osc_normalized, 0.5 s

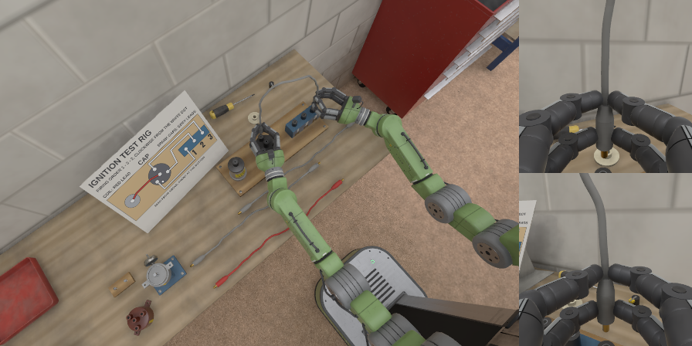R 780 -159 158, 90 44 1, 44 -90 2, 3, tips 18 -9 146, 18 10 146, -18 13 146, -18 -13 146. L 807 70 166, 91 -40 1, -40 -91 -1, 3, tips 18 9 147, 18 -10 147, -18 -13 145, -18 13 146. Base. Camera 436 348 1099, 26 -18 -95, -62 -78 -2

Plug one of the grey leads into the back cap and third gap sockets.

[0.005, 0.009, -0.002, 0.000, 0.000, 0.000, 1.00, 0.000, 0.000, 0.000, 0.000, 0.000, 0.000, 0.000, 0.000, 0.000, 0.000, 0.000, 0.000, 0.002, 0.000, -0.002, 0.000, 0.000, 0.000, 1.00, 0.000, 0.000, 0.000, 0.000, 0.000, 0.000, 0.000, 0.000, 0.000, 0.000, 0.000, 0.000, 0.000, 0.000, 0.000]
